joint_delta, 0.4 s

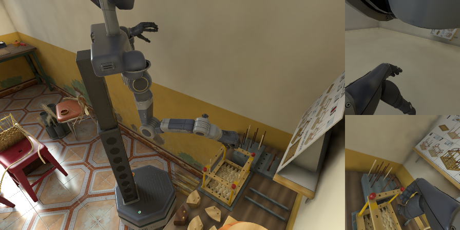R joints -1 7 45 101 23 -61 -32, 469 -419 223, 28 -3 -96, 92 -27 28, 9, tips 15 31 124, 16 60 126, 5 50 122, -10 40 66, -21 39 60. L joints 91 33 6 135 118 -94 -41, 280 317 601, 89 -2 -45, -35 58 -73, 96, tips 15 12 123, 21 -106 124, 4 -106 125, -13 -107 122, -28 -104 102. Torso joints 764. Base. Camera -6 -992 980, 23 76 -62, 95 -32 -5

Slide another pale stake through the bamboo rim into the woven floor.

R477657478350371552525501t500499500i500500500m499499500r500500500l500500500 L501501500500501500501500 B500500500
